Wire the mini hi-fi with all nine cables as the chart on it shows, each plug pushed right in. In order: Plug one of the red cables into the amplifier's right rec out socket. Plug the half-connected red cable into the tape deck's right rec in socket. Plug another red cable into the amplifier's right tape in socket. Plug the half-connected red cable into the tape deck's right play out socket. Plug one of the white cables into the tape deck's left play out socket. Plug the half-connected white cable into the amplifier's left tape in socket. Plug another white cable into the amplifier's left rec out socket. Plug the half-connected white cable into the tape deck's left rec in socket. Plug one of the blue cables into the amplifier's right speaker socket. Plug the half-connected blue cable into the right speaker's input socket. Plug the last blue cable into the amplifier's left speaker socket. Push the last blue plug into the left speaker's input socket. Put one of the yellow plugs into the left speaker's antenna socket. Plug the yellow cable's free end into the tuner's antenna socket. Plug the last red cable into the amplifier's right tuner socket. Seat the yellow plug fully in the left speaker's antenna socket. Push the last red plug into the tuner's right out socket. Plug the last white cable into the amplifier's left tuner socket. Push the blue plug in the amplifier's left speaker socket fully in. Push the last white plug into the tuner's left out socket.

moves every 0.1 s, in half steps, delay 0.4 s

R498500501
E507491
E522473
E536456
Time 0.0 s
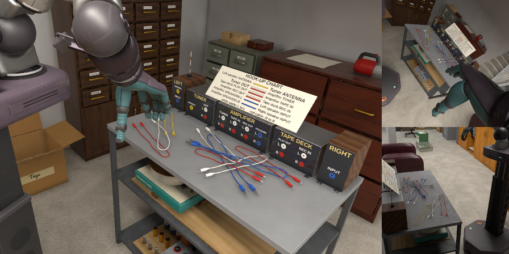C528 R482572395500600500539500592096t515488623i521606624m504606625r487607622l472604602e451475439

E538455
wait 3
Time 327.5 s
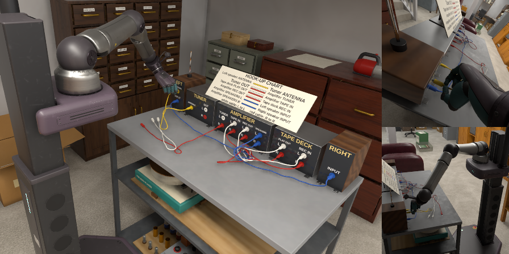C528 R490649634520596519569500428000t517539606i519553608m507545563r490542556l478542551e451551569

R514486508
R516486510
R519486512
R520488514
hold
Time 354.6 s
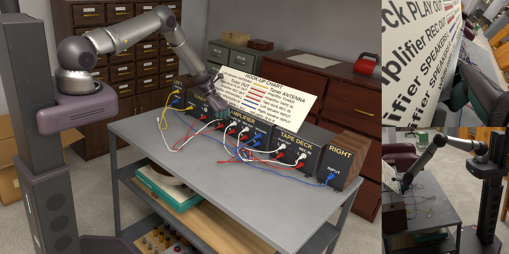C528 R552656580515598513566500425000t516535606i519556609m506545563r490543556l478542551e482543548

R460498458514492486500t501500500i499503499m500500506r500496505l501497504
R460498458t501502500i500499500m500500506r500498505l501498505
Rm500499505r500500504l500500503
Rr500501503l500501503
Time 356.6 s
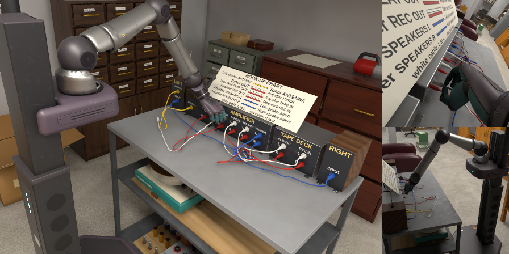C528 R547656575521596520569500428000t518536606i519555608m506543574r490540566l479539560e476535550

R509492508
R512490514r500500498
R515492519t501505498i501494497m500500499l500500499e504510501
R515494519t501506497i501493496m500500498e504510501
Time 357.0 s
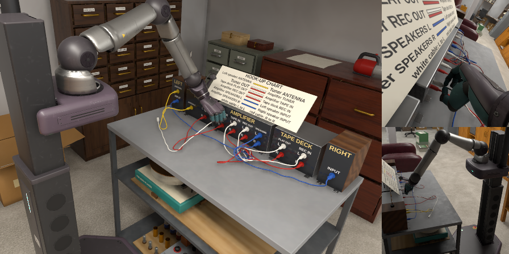C528 R547656575521596520569500428000t518536606i519553608m506543574r490540566l479539560e476535550

R515494519t501507497r500501499l500500499e501508501
Rt501507496i501492495
hold
Rt501509495i501490494m500500499r500500499l501500499
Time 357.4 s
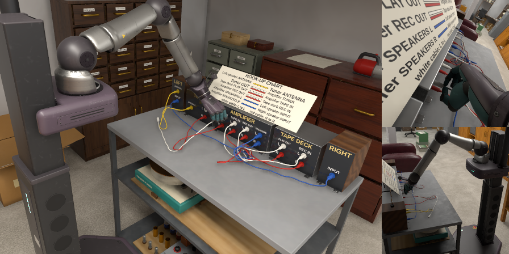C528 R548656576521596519568500427000t517536606i520553609m506543572r490540563l479540557e477536550

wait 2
R506496508i501491494
R501498499t501503498i500498497m500500502r500500502l500500501
R498498496t501496500i499508499l500500502
Rt501493502i499510500m500501503l500500503
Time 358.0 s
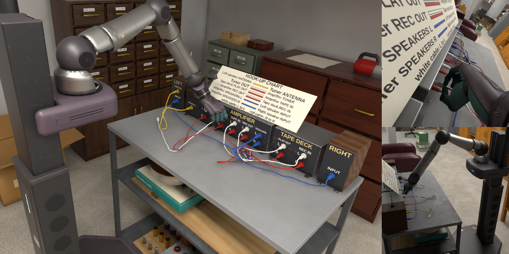C528 R548656576521596519568500427000t517536606i520553609m506543570r490541562l479540556e477537550

R498496493t500492502i498511501m500500502r500500502
Rt500496500i499505500m500500502
R496492493t500499499m500500502r500500502
R498486493
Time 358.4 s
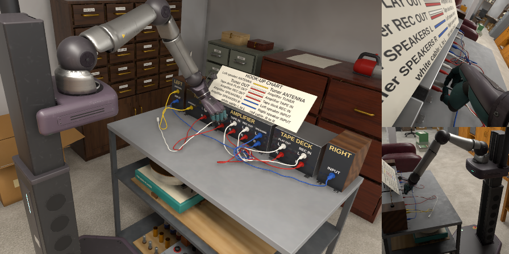C528 R548656576521596520569500427000t517537605i519555607m506543571r490541563l479539557e476536551

R500466483i500499500
R505450469
R526444439
R549450411e519454454
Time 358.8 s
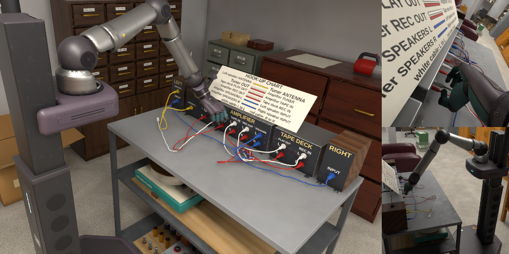C528 R548656576521596520569500428009t517530607i518565608m506543573r490541565l479539559e476535550

R574468388e536472445
R588482377e547488442
R598494372e557502438
R601500372e561512434
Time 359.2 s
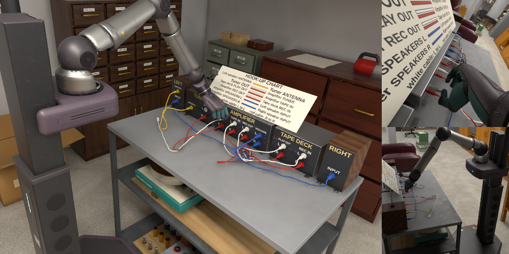C528 R548651573521596520569500428009t517530606i518564608m506544574r490541566l479540559e476529547

R601512383e564528436
R597524402500500500500e562544441
R582540435
R563550466
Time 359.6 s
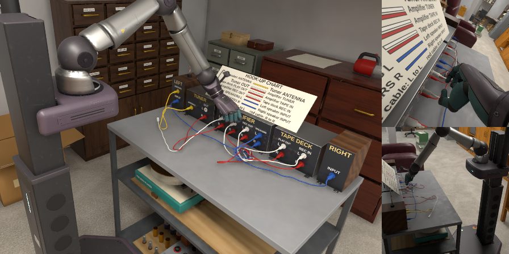C528 R561646554521596520569500428009t517530606i518564608m506544574r490541566l479540559e482526539

R542546491
R524534501
R511520503
hold
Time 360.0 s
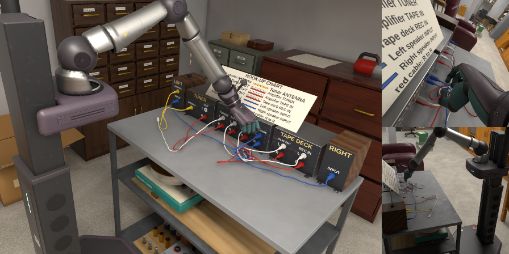C528 R577649538520596520569500428009t517530606i518564608m506544574r490541566l479540559e492531529

hold
hold
hold
hold
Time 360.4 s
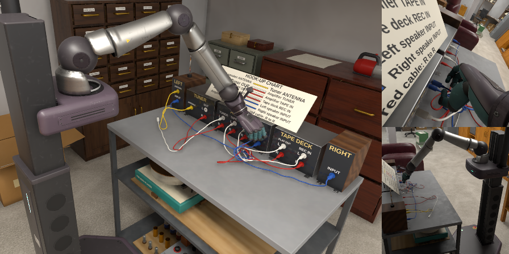C528 R583655537520596520569500428009t517530606i518564608m506544574r490541566l479540559e496539527

hold
R496498502
hold
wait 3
Rt500505500i501495500
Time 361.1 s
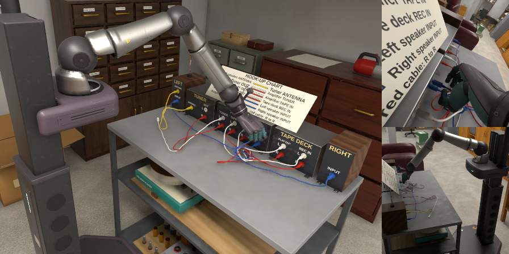C528 R583656537520596520569500428009t517530606i518564608m506544574r490541566l479540559e496540527

R499500499
Ri500495500
Rt500502500i500495500
Ri500495500
Rt500502500i501495500
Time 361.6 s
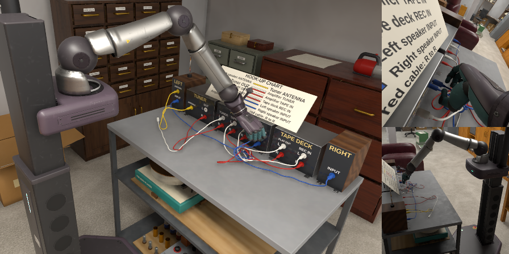C528 R583656537520596520569500428005t517532606i518561608m506544574r490541566l479540559e496540527

Rt500503500i501495500
R499498501t500503500i500499500
R503496506t500501500i500501500
R507494510t501503497i501495497m500500499r500500499
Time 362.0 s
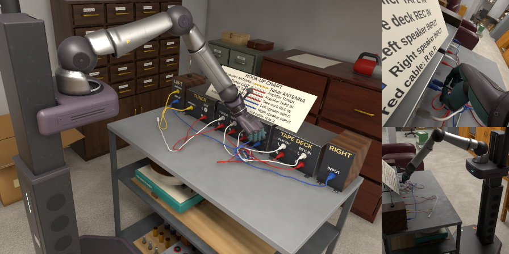C528 R583656537520596520569500428000t517535606i519556608m506544574r490541566l479540559e496540527

R510494515m500500498r500500498l500500499
R512494520t501503498i501493497l500500498
R513492524t501505498m500500498r500500498
R513494524i501493496m500500498
